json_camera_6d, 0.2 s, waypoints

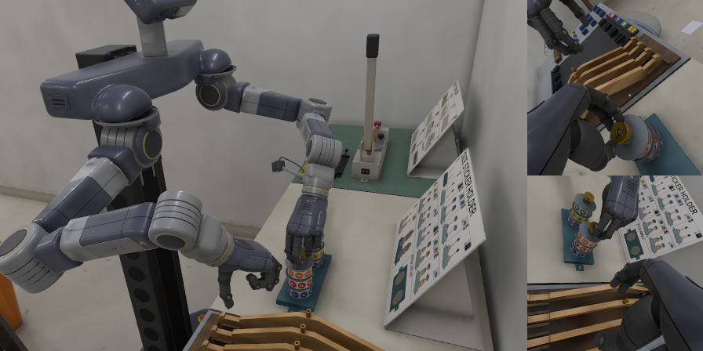R -27 210 735, 6 89 45, 83 -29 48, 65, tips 15 7 125, 24 87 125, 6 87 125, -10 40 66, -21 39 60. L 82 178 915, 5 90 44, 44 -42 80, 13, tips 0 -35 120, 24 -66 125, 6 -61 124, -10 -43 56, -22 -42 51. Base. Camera 697, -5 -89 -45
{"right": {"position": [-0.027, 0.210, 0.735], "rotation": [-0.560, -0.342, 0.754, 0.826, -0.292, 0.481], "gripper": 0.065, "thumb": [0.015, 0.007, 0.125], "index": [0.024, 0.087, 0.125], "middle": [0.006, 0.087, 0.125], "ring": [-0.010, 0.040, 0.066], "little": [-0.021, 0.039, 0.060]}, "left": {"position": [0.082, 0.178, 0.915], "rotation": [-0.898, -0.150, 0.414, 0.437, -0.420, 0.796], "gripper": 0.013, "thumb": [0.000, -0.035, 0.120], "index": [0.024, -0.066, 0.125], "middle": [0.006, -0.061, 0.124], "ring": [-0.010, -0.043, 0.056], "little": [-0.022, -0.042, 0.051]}, "base": [0.000, 0.000, 0.000]}

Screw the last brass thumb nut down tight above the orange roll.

{"right": {"position": [-0.027, 0.210, 0.735], "rotation": [-0.554, -0.344, 0.759, 0.831, -0.287, 0.476], "gripper": 0.065, "thumb": [0.015, 0.006, 0.125], "index": [0.024, 0.086, 0.125], "middle": [0.006, 0.087, 0.125], "ring": [-0.010, 0.040, 0.065], "little": [-0.021, 0.039, 0.060]}, "left": {"position": [0.081, 0.177, 0.917], "rotation": [-0.903, -0.151, 0.402, 0.427, -0.426, 0.798], "gripper": 0.047, "thumb": [0.015, -0.014, 0.124], "index": [0.024, -0.076, 0.125], "middle": [0.006, -0.078, 0.125], "ring": [-0.010, -0.041, 0.061], "little": [-0.021, -0.040, 0.055]}, "base": [0.000, 0.000, -0.001]}
